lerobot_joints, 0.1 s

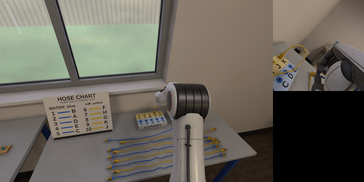R joints 13 32 99 -100 79 96, 606 -368 148, -11 -48 -87, 7 -88 48, 0, tips 25 51 156, 26 78 158, 10 64 89, -14 61 79, -31 60 72. Torso joints 469. Base. Camera 29 140 775, 82 -15 -56, -18 -98 0
{"j1.pos": 13.2, "j2.pos": 32.3, "j3.pos": 99.0, "j4.pos": -100.2, "j5.pos": 79.0, "j6.pos": 96.1, "grip.pos": 0, "thumb_x.pos": 24.5, "thumb_y.pos": 50.9, "thumb_z.pos": 155.6, "index_x.pos": 25.9, "index_y.pos": 77.9, "index_z.pos": 157.5, "middle_x.pos": 9.5, "middle_y.pos": 63.8, "middle_z.pos": 89.2, "ring_x.pos": -14.2, "ring_y.pos": 61.1, "ring_z.pos": 79.4, "little_x.pos": -31.2, "little_y.pos": 59.6, "little_z.pos": 71.8, "t1.pos": 468.6, "forward.pos": 0.0, "left.pos": 0.0, "turn_left.pos": 0.0}

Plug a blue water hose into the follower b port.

{"j1.pos": 13.1, "j2.pos": 30.7, "j3.pos": 101.4, "j4.pos": -102.8, "j5.pos": 74.5, "j6.pos": 92.8, "grip.pos": 0, "thumb_x.pos": 27.5, "thumb_y.pos": 73.8, "thumb_z.pos": 143.1, "index_x.pos": 31.1, "index_y.pos": 57.0, "index_z.pos": 143.6, "middle_x.pos": 9.5, "middle_y.pos": 63.9, "middle_z.pos": 89.2, "ring_x.pos": -14.4, "ring_y.pos": 61.5, "ring_z.pos": 79.1, "little_x.pos": -30.5, "little_y.pos": 59.6, "little_z.pos": 71.8, "t1.pos": 468.6, "forward.pos": 0.0, "left.pos": 0.2, "turn_left.pos": 0.0}
